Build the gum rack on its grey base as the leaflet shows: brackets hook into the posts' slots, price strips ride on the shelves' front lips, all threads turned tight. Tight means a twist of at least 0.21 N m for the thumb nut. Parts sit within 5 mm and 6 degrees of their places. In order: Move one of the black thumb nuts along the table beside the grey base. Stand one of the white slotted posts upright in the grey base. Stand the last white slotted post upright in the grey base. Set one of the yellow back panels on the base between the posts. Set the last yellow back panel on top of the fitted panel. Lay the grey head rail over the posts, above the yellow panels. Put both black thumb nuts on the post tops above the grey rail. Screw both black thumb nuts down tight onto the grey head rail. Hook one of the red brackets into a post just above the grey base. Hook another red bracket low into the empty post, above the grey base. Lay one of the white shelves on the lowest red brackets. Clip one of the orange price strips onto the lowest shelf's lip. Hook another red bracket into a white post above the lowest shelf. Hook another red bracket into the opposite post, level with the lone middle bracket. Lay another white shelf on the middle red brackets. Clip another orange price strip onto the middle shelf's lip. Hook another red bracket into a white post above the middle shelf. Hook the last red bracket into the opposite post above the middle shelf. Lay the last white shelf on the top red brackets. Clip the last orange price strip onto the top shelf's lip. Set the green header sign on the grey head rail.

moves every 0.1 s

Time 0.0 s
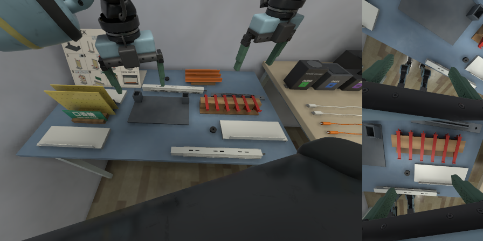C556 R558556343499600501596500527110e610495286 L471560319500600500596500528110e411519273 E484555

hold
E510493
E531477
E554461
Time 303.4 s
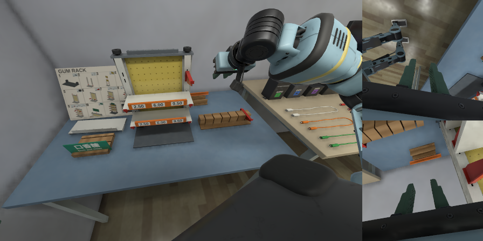C545 R540553368490569571401499487032e614537310 L416574251523597503472504596028e368550188 E471543

R541529516
R540530515499500500500
R540532515
R540532514
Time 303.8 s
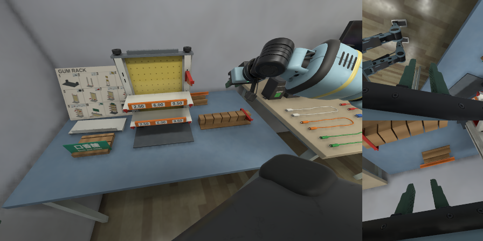C545 R557566375490570571401500487032e627542299 L416574251523597503472504596028e368550188 E471543

R540531512
R540532511500499500500
R540532510
R541532509
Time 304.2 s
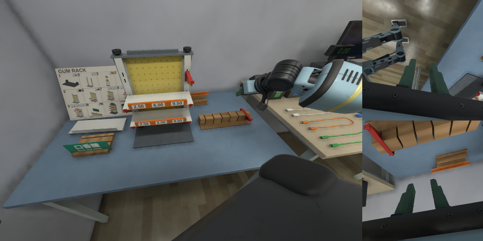C545 R575580379490570571401500486032e634544288 L416574251523597503472504596028e368550188 E471543

R541533507
R540534506e509503482 Le500500499
R536536505
R533537504
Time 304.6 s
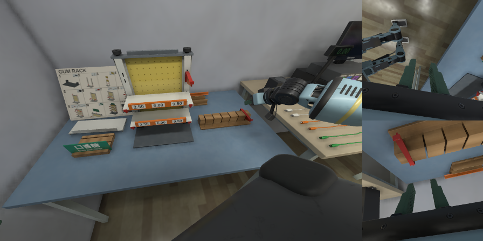C545 R591596382490570571401500486032e638545280 L416574251523597503472504596028e368550188 E471543

R524536501
R514530501
R505519500
hold
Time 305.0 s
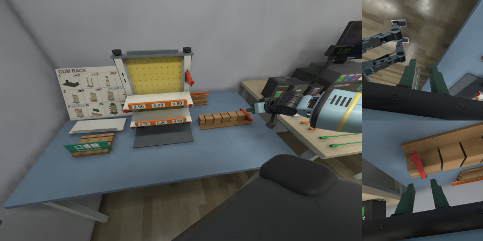C545 R597607383490570571401500486032e639545279 L416574251523597503472504596028e368550188 E471543

hold
hold
R500507500
R500514499
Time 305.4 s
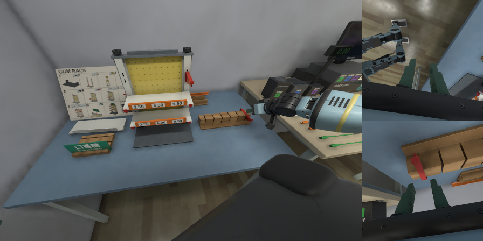C545 R597609383490570571401500486032e638545280 L416574251523597503472504596028e368550188 E471543

R500520499500499499500
R500522500
R500519500
R500513499
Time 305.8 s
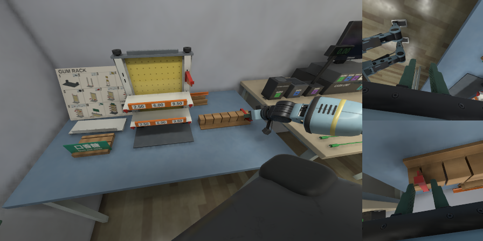C545 R597617382490570571401500485032e637546282 L416574251523597503472504596028e368550188 E471543

R500506500
R500502500
hold
hold
R500500500499500500468
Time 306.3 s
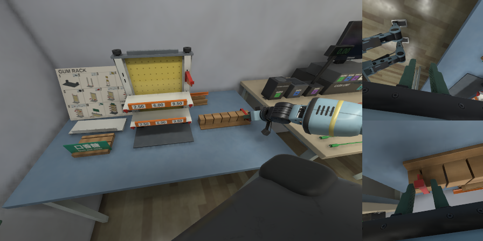C545 R597618382490570571401500485032e637546283 L416574251523597503472504596028e368550188 E471543

hold
hold
hold
hold
hold
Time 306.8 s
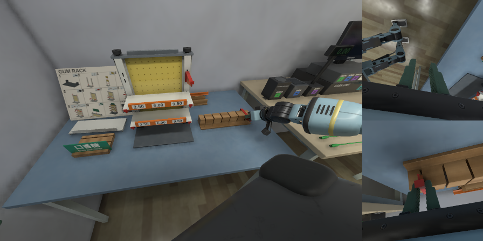C545 R597618382490571570401500485013e637546283 L416574251523597503472504596028e368550188 E471543

R500493500
R500482500
R500474500
R500471500
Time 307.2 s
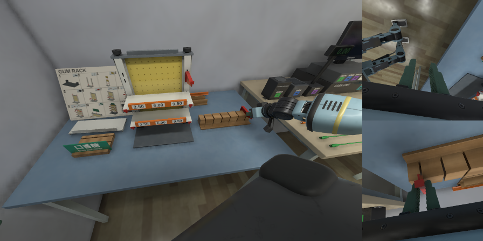C545 R597613382490571570401500485013e638545281 L416574251523597503472504596028e368550188 E471543

R495468499500500501500e505501492
R486465496500498502500
R477462493500497502500
R472459490500497502500
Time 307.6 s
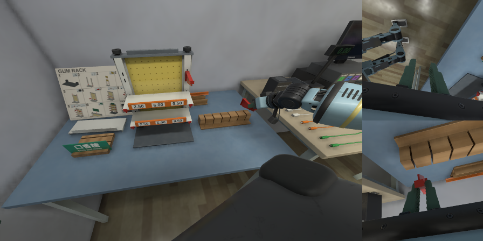C545 R591596380487571570401498483013e639544278 L416574251523597503472504596028e368550188 E471543

R468457488500496503500
R467457487499496503500
R466458486499496503500
R465460486500496503500
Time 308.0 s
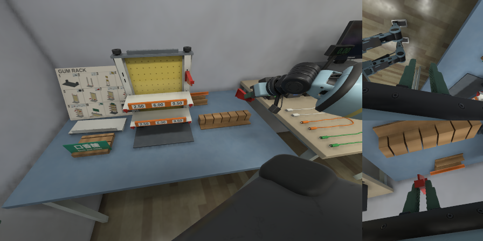C545 R577577374480570568403494478013e639543279 L416574251523597503472504596028e368550188 E471543

R465460486500497502500
R464461485500497502500
R462462484499498502500
R461464484499498502500
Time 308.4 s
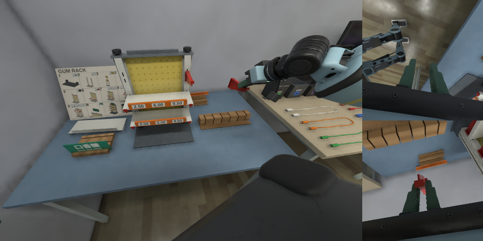C545 R562560368475570567404491474013e635543287 L416574251523597503472504596028e368550188 E471543

R460465484500498502500
R460467484e478491530
R458468484500499501500e474487531
R457470484e470484532
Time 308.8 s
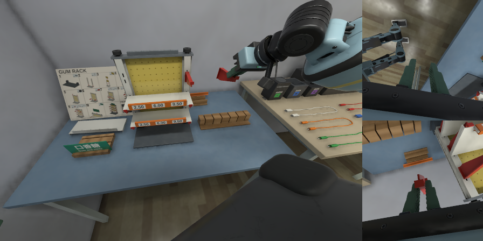C545 R544547360472570566405489472013e625540300 L416575252523597503472504596028e368550188 E471543

R455473484500499500500e466482532
R454475484
R453477484
R451480485500501500500
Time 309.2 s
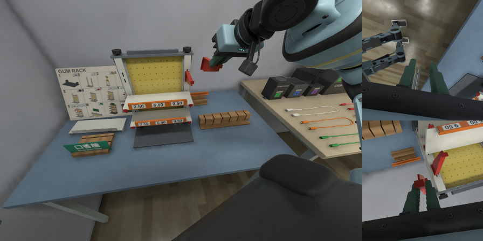C545 R524535353472570566405489471013e609531313 L416574251523597503472504596028e368550188 E471543

R450484486
R449487487501501499500
R448492488501502499500e446480515
R447496489501502499500e445480510
